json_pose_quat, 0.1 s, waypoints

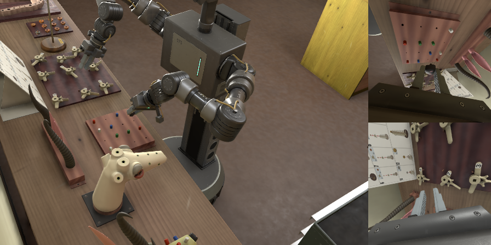R 479 -315 175, 50 -9 -86, -86 -1 -50, 20. L 484 62 177, 19 -56 -80, 92 -17 34, 24. Base. Camera 1165 901 1162, -56 -46 -68, -72 68 13
{"right": {"position": [0.479, -0.315, 0.175], "rotation": [0.151, -0.678, 0.686, -0.217], "gripper": 0.020}, "left": {"position": [0.484, 0.062, 0.177], "rotation": [0.298, 0.760, 0.570, -0.096], "gripper": 0.024}, "base": [0.000, 0.000, 0.000]}

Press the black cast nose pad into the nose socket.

{"right": {"rotation": [0.148, -0.678, 0.686, -0.219]}, "left": {"position": [0.489, 0.154, 0.217], "rotation": [0.369, 0.759, 0.536, -0.031], "gripper": 0.000}, "base": [0.000, 0.000, -0.001]}
